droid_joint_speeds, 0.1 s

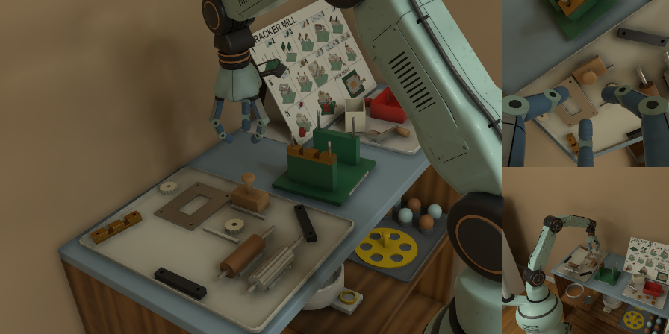R joints 39 27 84 4 61 -135, 422 -350 181, 0 -4 -100, -8 100 -4, 43, tips 0 -30 147, 25 15 147, -25 15 147. Torso joints 279. Base. Camera 113 622 713, 25 -82 -52, -97 -24 -9

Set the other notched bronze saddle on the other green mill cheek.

[-0.42, 0.29, -0.55, -0.06, 0.19, -0.44, 0.70, 0.000, 0.000, 0.000, 0.000, 0.000, 0.000, 0.000, 0.000, 0.000, 0.000, 0.000, 0.000, 0.00]
